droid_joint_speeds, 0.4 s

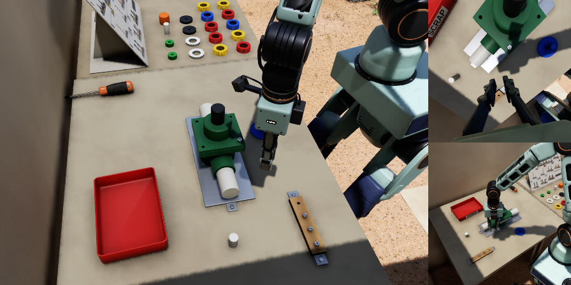R joints 26 27 47 123 -30 42 83, 410 97 110, 0 0 -100, -67 -74 0, 21. Torso joints 346. Base. Camera 726 516 717, -27 -62 -74, -92 40 1

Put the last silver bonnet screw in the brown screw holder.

[0.45, -0.02, 0.04, -0.13, 0.08, 0.14, -0.53, 0.85, -0.001, 0.000, 0.000, 0.000]
